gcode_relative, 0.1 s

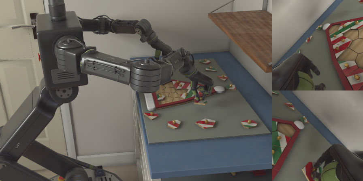R 543 -224 72, 0 0 -100, 100 5 0, 0, tips 15 35 124, 16 57 125, 6 44 69, -10 40 61, -21 39 55. L 508 148 71, 0 0 -100, -91 42 0, 12, tips 15 -28 124, 15 -66 126, 7 -43 74, -10 -41 65, -21 -40 59. Base. Camera -10 -1425 757, 20 87 -44, 97 -25 -4

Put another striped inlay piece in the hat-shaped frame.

T1 G91 G1 X-8.5 Y23.7 Z0.0 A0.0 B0.0 C1.7 S0.6
T1 M100 (little) -0.2 0.1 -1.2
T2 G91 G1 X5.5 Y14.8 Z0.4 A0.2 B0.1 C7.9 S12.1
T2 M100 (ring) 0.0 1.0 0.6
